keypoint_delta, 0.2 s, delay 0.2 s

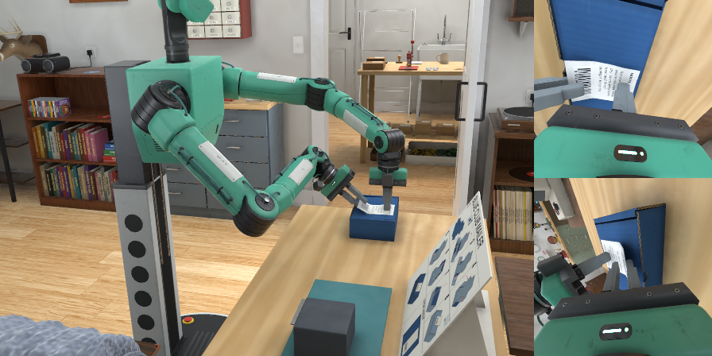R 272 645 1613, 74 64 -22, -61 77 18, 14. L 350 652 1592, -1 100 -6, 96 0 -28, 0. Base. Camera 1563, -1 32 95, 100 4 0

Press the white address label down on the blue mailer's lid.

R483482505500500501500500501 L498501501499501500499500500 B500500500
